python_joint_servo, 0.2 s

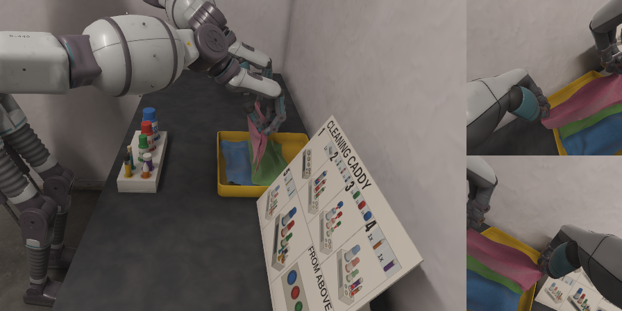R joints 81 56 -75 98 38 -53 56, 821 -313 192, 19 0 -98, 98 -2 19, 0, tips 21 50 153, 32 63 155, 7 62 154. L joints 89 16 -85 87 28 -75 77, 820 -115 193, 18 0 -98, -98 1 -18, 0, tips 20 -49 154, 30 -63 155, 6 -61 154. Torso joints 529. Base. Camera 686 -1106 611, 6 84 -54, 100 -4 6
right.servo_j([1.415, 0.984, -1.317, 1.709, 0.668, -0.918, 0.975])
right.gripper.move(0.000)
right.move_thumb(0.021, 0.050, 0.153)
right.move_index(0.032, 0.063, 0.155)
right.move_middle(0.007, 0.062, 0.154)
left.servo_j([1.546, 0.285, -1.487, 1.521, 0.494, -1.303, 1.340])
left.gripper.move(0.000)
left.move_thumb(0.020, -0.049, 0.154)
left.move_index(0.030, -0.063, 0.155)
left.move_middle(0.006, -0.061, 0.154)
torso.move(0.529)
base.move(0.000, 0.000, 0.000)

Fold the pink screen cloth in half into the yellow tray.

right.servo_j([1.408, 1.003, -1.311, 1.744, 0.662, -0.929, 0.988])
right.move_thumb(0.025, 0.080, 0.139)
right.move_index(0.028, 0.042, 0.145)
right.move_middle(0.007, 0.053, 0.148)
left.servo_j([1.545, 0.297, -1.490, 1.563, 0.482, -1.325, 1.360])
left.move_thumb(0.025, -0.084, 0.139)
left.move_index(0.028, -0.040, 0.144)
left.move_middle(0.007, -0.052, 0.149)
